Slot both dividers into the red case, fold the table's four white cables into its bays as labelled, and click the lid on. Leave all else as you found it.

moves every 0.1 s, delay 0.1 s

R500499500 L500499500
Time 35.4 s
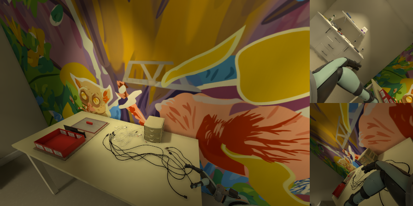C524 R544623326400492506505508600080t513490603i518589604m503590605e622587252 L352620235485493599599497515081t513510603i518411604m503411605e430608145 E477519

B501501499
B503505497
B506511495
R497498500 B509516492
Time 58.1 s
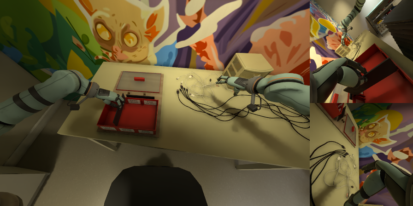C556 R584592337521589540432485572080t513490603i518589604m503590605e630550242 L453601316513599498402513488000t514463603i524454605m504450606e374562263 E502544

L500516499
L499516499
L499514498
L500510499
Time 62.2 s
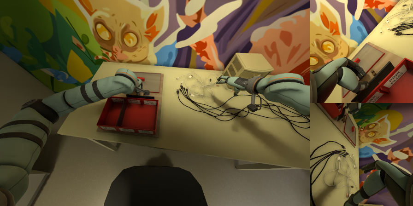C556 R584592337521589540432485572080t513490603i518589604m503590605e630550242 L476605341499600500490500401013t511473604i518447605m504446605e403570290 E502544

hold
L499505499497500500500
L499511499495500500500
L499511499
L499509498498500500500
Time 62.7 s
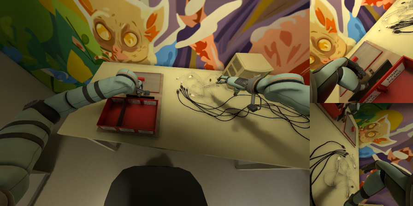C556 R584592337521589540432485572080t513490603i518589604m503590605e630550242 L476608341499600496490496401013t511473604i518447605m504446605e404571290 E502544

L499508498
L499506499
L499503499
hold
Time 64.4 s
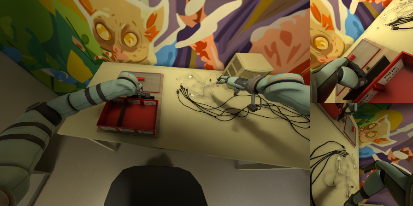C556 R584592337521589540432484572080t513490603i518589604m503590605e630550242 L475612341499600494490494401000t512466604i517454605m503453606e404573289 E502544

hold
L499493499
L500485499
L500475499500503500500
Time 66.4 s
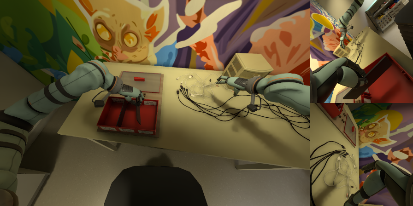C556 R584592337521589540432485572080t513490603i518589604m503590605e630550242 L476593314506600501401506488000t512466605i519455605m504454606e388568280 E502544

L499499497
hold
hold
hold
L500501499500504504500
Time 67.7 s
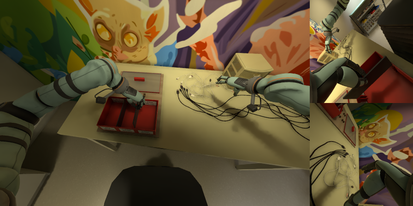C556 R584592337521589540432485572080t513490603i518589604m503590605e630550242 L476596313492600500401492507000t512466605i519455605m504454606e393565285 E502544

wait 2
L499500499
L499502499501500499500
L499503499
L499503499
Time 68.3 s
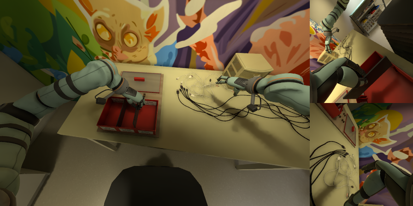C556 R584592337521589540432485572080t513490603i518589604m503590605e630550242 L476597313493600501400493507000t512466605i519455605m504454606e392566285 E502544

L500503499
L500504499
L499504499
L499502499
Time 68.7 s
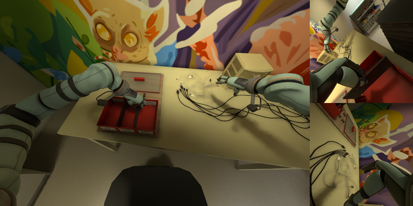C556 R584592337521589540432485572080t513490603i518589604m503590605e630550242 L476599313493600501400493507000t512466605i519455605m504454606e392567284 E502544

hold
hold
hold
L499506499
L499513499
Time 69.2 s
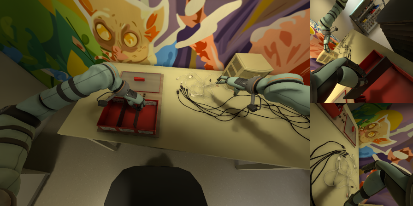C556 R584592337521589540432485572080t513490603i518589604m503590605e630550242 L476600313493600501400493507000t512466605i519455605m504454606e392568284 E502544

L499516499
L499516499
L500515499
L500512499
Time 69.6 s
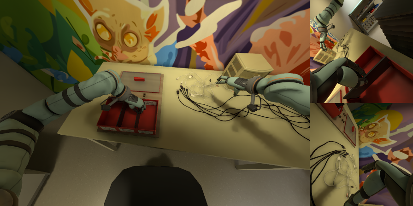C556 R584592337521589540432485572080t513490603i518589604m503590605e630550242 L476608313493600501400493507000t512466604i519455605m504454606e393572282 E502544

L499509499
L499506499
L499503499
hold
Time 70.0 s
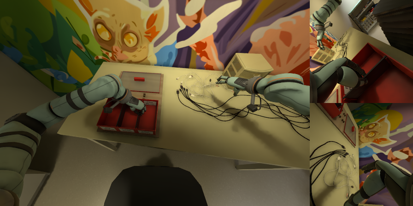C556 R584592337521589540432484572080t513490603i518589604m503590605e630550242 L476612313493600501400493507000t512466604i519455605m504454606e393575281 E502544

hold
Lt499508500i500493501m500492500
Lt499510499i499492500m501492499
Lm501492499
Lt499507500i500493500m500495500
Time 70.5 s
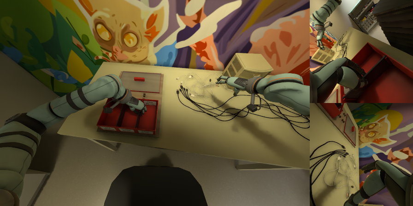C556 R584592337521589540432485572080t513490603i518589604m503590605e630550242 L476612313493600501400493507011t512472604i518449605m505448605e393575281 E502544

Lt499500500i500497500m499499500
Lt500497501i500500501m499501501
Li500501500
hold
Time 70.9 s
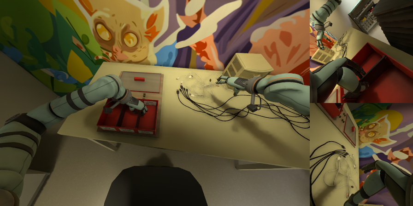C556 R584592337521589540432484572080t513490603i518589604m503590605e630550242 L476612313493600501400493507016t511474604i518445605m504446605e393575281 E502544

Lt500499500i500501500
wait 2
Rm500499500
Ri498500500m500487500
Ri497500500m500460488
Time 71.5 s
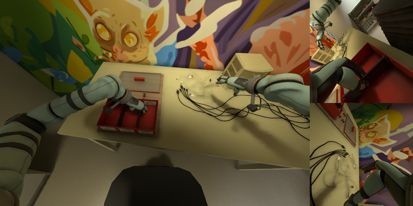C556 R584592337521589540432485572080t513490603i518589604m503589605e630550242 L476612313493600501400493507013t511472605i518447606m504446606e393575281 E502544

Ri496500500m501453471
Ri497500500m502464460
Rm502484469
Ri499500500
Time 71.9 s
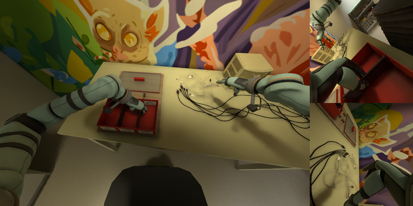C556 R584592337521589540432485572062t513490603i514589604m505539572e630550242 L476612313493600501400493507013t511472605i518447606m504446606e393575281 E502544

Rm500499495
hold
R499499500t500505501i500495501m500500499 L500495499
R497501503500499499500t500509500i500489498 L500489499
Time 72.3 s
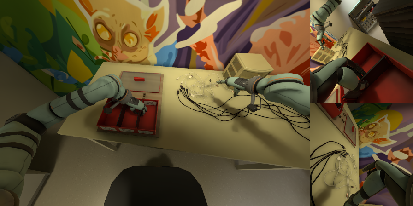C556 R584592337521589540432485572060t513490603i513589604m505537563e630550242 L476612313493600501400493507013t511472605i518447606m504446606e393575281 E502544

R495503506t500512495i500489495 L499482499e501494505
R493505508499500498500t500513489i500488488 L499477500499499500500
R492506509499500498500t500512487i500490488 L498475500497496498500
R493506510500499498500t500511491i500490492 L497474500494492495500
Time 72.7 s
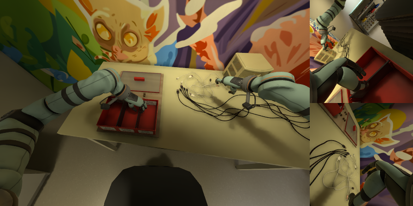C556 R582595341523589539431487571036t513505597i513572597m505537562e629554246 L476604313493600500400493505013t511472604i518447606m504446606e393572282 E502544

R493506510500499498500t501511495i501490497 L496476500490486492500
R492507510500499497500t501510498i501489500 L494477501487482490500
R492506510500499497500t501511499i501488500 L493479501486479488500
R492506510499500498500i501495500 L493480501485478488500
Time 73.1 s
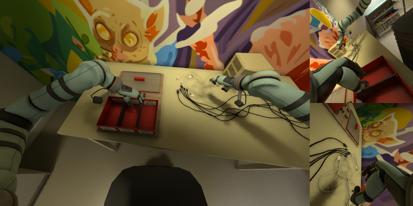C556 R579598346526589539429490570018t514518590i514559592m505537562e626559251 L475593313508598484402505482013t511472604i518447606m504447606e388567281 E502544

R492506510499500498500i501495500 L494479501485479488500
R493506510500500498500t500504500 L494479501486479488500
R493506510500499498500t499496500i500497499 L494482500487481489500
R493507509500499497500t500503498i501491496m500500498 L495486499489484491500
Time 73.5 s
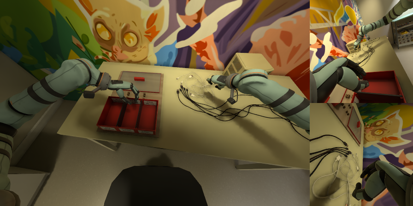C556 R575602351528588538429493570007t514525590i515553592m505537562e621565258 L473584313536588469417515447013t511472604i518447606m504447606e380565272 E502544

R493506510500500497500t501501500i500499500m499500500 L497490499493489494500
R493506510499500498500t501503500m500500501 L499495499497496497500
R493507510499499498500t501502499i500500501m500500501
R493507510500499498500t500501501i500502501
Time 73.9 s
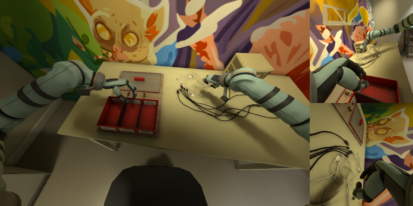C556 R573606355531588537428496570005t515526590i515551591m505537562e618567263 L472581313544583467423516438013t511472604i518447606m504447606e378564270 E502544

R493507509500499498500t500500501
R493508508500499498500
R495512507500500498500
R497518505
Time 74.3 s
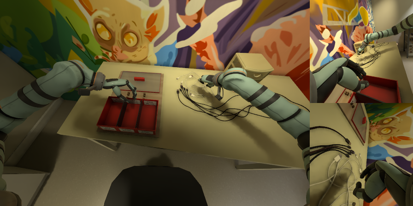C556 R570611360534587537427499569005t515526591i515552592m505537562e613571268 L472581313544583467423516438013t511472604i518447606m504447606e378564270 E502544

R498520502
R499519500
R500513499
R500505499
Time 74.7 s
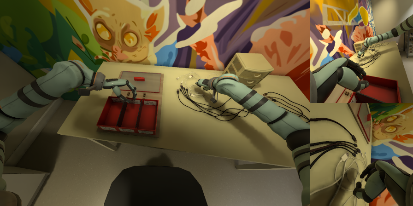C556 R569619361534587536427499569005t515526591i515552592m505537562e610576268 L472581313544583467423516438013t511472604i518447606m504447606e378564270 E502544

hold
hold
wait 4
R500497498
hold
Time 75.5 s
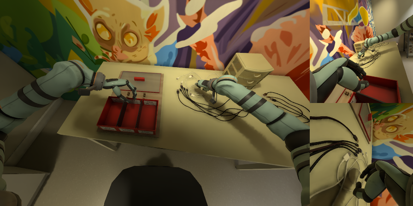C556 R569620361534587537427499569005t515526591i515552592m505537562e610576267 L472581313544583467423516438013t511472604i518447606m504447606e378564270 E502544

R500498499
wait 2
Li500499500
Lt500507501i500491500m499496500
Lt500526502i500472499m499481501
Lt499543495i500457493m499461496
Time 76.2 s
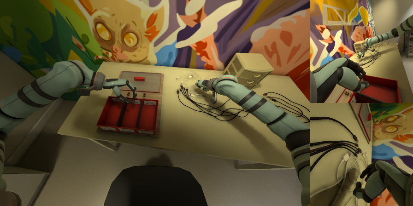C556 R569620361534587537427499569005t515526591i515552592m505537562e610576267 L472581313544583467423516438020t511476605i518442606m504444606e378564270 E502544

Lt501546487i500455485m500456490
Lt501536483i499471487m501464487
Lt500520487i500484490
Li500494495m500489493
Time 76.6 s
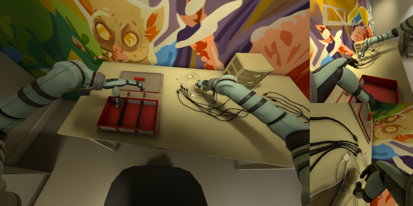C556 R569620361534587537427499569005t515526591i515552592m505537562e610576267 L472581313544583467423516438081t512525594i518394593m503397596e378564270 E502544

Li500497497m500494496
R500500499 Lt501502498m500497497
R499506500 Lt502501499
R499512501
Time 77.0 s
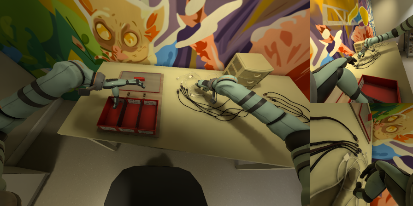C556 R569620361534587537427499569005t515526591i515552592m505537562e610576267 L472581313544583467423516438081t511531589i518390590m504390591e378564270 E502544

R499513501
R499511500
R499509499
R500506499
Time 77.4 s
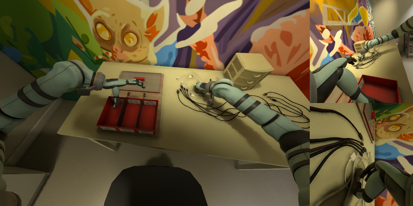C556 R569626362534587537427499569005t515526591i515552592m505537562e608579268 L472581313544583467423516438081t513531589i518390590m504390591e378564270 E502544

R500502499
hold
R500501499i499500500
hold
Rt500502500i500498500
Rt500504500i500496500
hold
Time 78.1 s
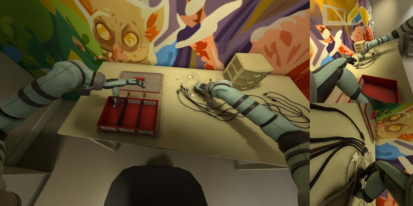C556 R569627362534587537427499569005t514527590i515552591m505537562e608580268 L472581313544583467423516438081t513531589i518390590m504390591e378564270 E502544

Ri501496501
Rt501503501i501496501
Rt501503500i501496501
Ri500496500
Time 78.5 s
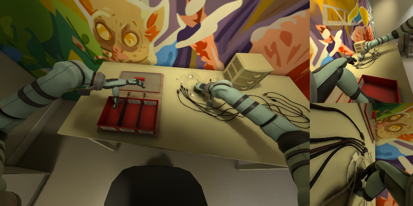C556 R569627362534587537427499569000t514531590i516548591m505536562e608580268 L472581313544583467423516438081t513531589i518390590m504390591e379564270 E502544

Rt500504500i500496500
Ri500496500
Rt500503500
Rt500504500i500496500
Ri501496499
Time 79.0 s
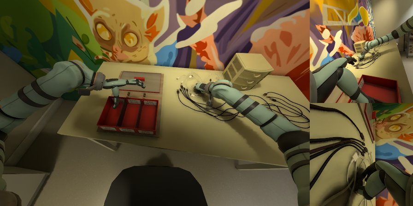C556 R569627362534587537427499569000t514534591i516543592m505536562e608580268 L472581313544583467423516438081t513531589i518390590m504390591e379564270 E502544

Rt501501499i500499500
Rt502508495i502493495m500500499
Rt503514490i503487490m500500497
Rt504519487i504483487
Rm500500497
Rm500500497
hold
Rm500500497
hold
Rm500500497 L502498501t500498502i500503502m500503502
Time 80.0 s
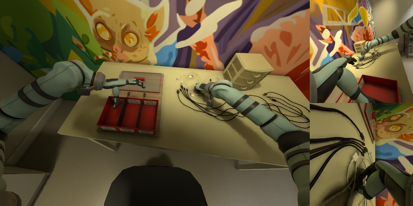C556 R569627362534587537427499569000t514535591i516543591m505537556e608580268 L472581313544583467423516438081t513531589i518390590m504390591e379564270 E502544

R501498499 L508497507498497499500t500495504i500505504m500505504
R500493499m500500498 L515496514496494497500t500496504
R499483499499499503500t503516488i503485488m500501498 L522494522495492496500t500497503i500504503m500504504
R499473497499499506500t502511493i502490493 L527493527494490495500t500498502i500504503m500504503
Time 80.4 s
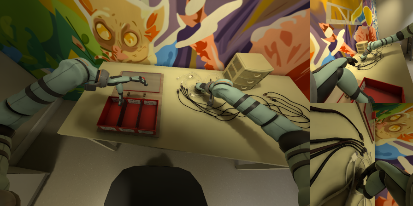C556 R569625362533587536427499569000t514537590i516541591m505537554e608579267 L477580318548581466427515433081t513527593i518394593m504394594e381565273 E502544

R498464496499498510500m500501499 L531492530493489494500e529510524
R497457496499498514500t503513491i503488491 L533492533493488493500t500498501
R495451496498498516500t501506496i501495496m500500501 L534492534492487493500t500499500
R494448495498497517500t501507496i501494496m500499502 L534492534492487493500t500492505i500506503m500504502
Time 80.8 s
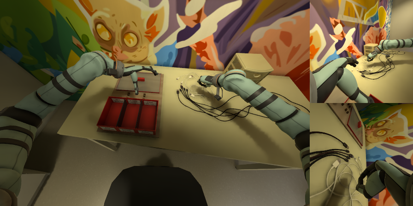C556 R567607360514593535427486567000t514537590i516541591m505538553e615569267 L493577334562570466443511419081t513525594i518398596m504397597e396569286 E502544

R494447494498497518500t502508495i502493495m500499503 L534492534493487494500t500499501i500499499m500499500
R494447494497497519500m500500501 L534493531493487494500t500494503i500504502m500502501
R492448493497497518500t501505496i501495496m500500498 L534493525494489494500t500503498i500497499m500498499
R488448491498497517500t501502498i501498498 L532494519496492496500
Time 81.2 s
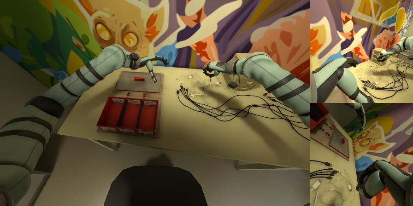C556 R564587358491594532429471565000t514537590i516542591m505537555e618562266 L506574347573561469456506410081t513520597i518400597m504399598e407568293 E502544

R485449489498497516500t501498499i501501500m500501498 L531496511498494497500
R484451488498497516500t500498499i500502500m500500502 L531497504499496498500
R483452487499497515500i500500499m500500503 L530498499
R482453486499498514500m500499504 L529499497
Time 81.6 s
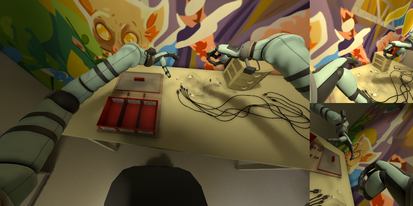C556 R557566353467590529435457563000t514534590i517544591m505537553e620556265 L521573352577557471463504407081t513524595i518398596m504397597e419567298 E502544

R482456487498498514500t501501499 L527499496
R483459489498498513500 L525498496
R486466491499498510500m500500501 L520498496
R490475492499498508500 L515498497
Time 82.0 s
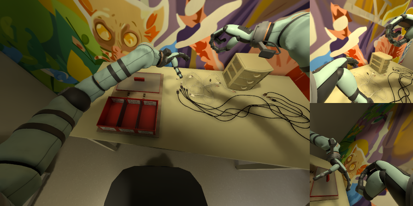C556 R549547348450583525443446563000t514534589i517544591m505537557e620551266 L533573351577557472463504407081t513524595i518398596m504397597e429566300 E502544

R494486495 L507498498
R497494498
hold
Rt500502500i500499500
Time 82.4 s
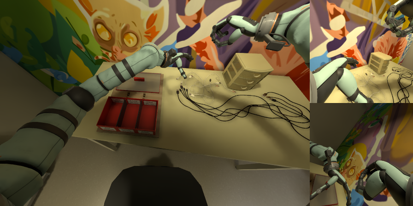C556 R547542347445580524445444562000t514534589i517544591m505537557e620550267 L536573350577557472463505407081t513524595i518398596m504397597e432566301 E502544

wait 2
Rt501502499i500498499
hold
R498499498
R497499498
R498498499
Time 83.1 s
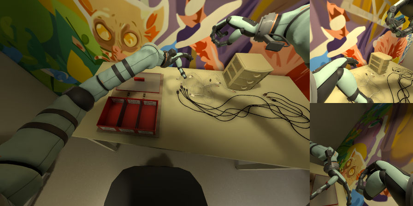C556 R547543347445580524445444562000t514535590i516544591m505537557e620550267 L535573350577557472463505407081t513524595i518398596m504397597e432566301 E502544

hold
L499498498
R499501499t501501499i501499499
R501511503502498496500t501498500i500502500m500500501
R504524507504495491500t501493501i500507501m500500504
